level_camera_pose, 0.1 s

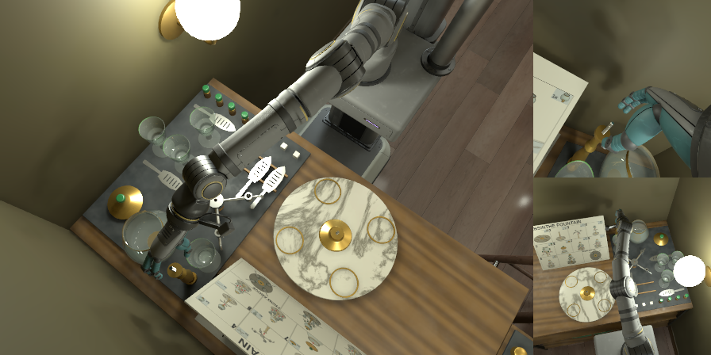R -194 790 104, -5 96 -29, -77 -22 -59, 56, tips 13 5 104, 20 73 106, 5 74 105. Base. Camera 1044, 0 94 34, 100 0 0
R452697276495596471423478441056t500500500i500500500m500500500 B500500500

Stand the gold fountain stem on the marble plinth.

R450704275495596471423478441056t500499500
